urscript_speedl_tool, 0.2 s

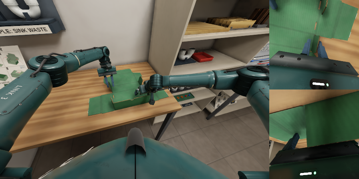R 66 443 424, -17 84 51, -95 0 -30, 110. L -164 411 456, 11 93 -36, -96 1 -28, 24. Base. Head 0 45. Camera 462, 0 71 71, 100 0 0

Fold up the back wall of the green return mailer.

speedl(in_tool([0.000, 0.000, 0.000, 0.00, 0.00, 0.00]), a=5) # right
rq_move(0) # right
speedl(in_tool([-0.001, 0.003, -0.005, 0.00, 0.00, 0.00]), a=5) # left
rq_move(200) # left
set_base([0.000, 0.000, 0.00])
set_head([0.00, 0.00])
